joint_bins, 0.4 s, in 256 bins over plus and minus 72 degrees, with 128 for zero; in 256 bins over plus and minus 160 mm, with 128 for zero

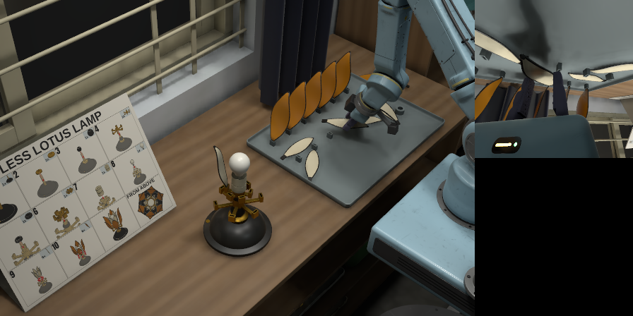R joints 20 52 -4 132 -24 -34 -9, 473 -129 59, 42 6 -91, -44 88 -14, 32. Torso joints 531. Base. Camera -202 1042 1139, 50 -55 -67, -73 -69 2

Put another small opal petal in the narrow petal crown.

88 124 103 131 146 141 107 0 128 128 128 128
